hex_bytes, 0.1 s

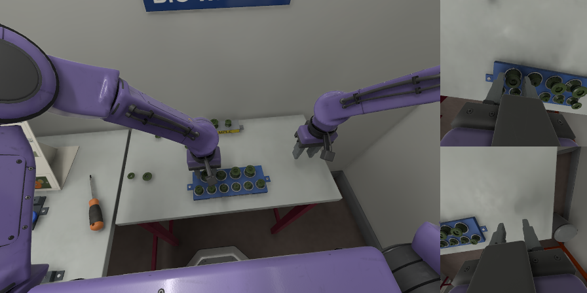R 272 544 332, 0 100 0, 99 0 11, 38. L -47 590 283, 0 100 0, 99 0 11, 40. Base. Head -6 57. Camera 635, 0 84 55, 100 0 0

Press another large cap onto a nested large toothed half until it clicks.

80080080080080080098280080180080E7FC7FF84E800800800800800
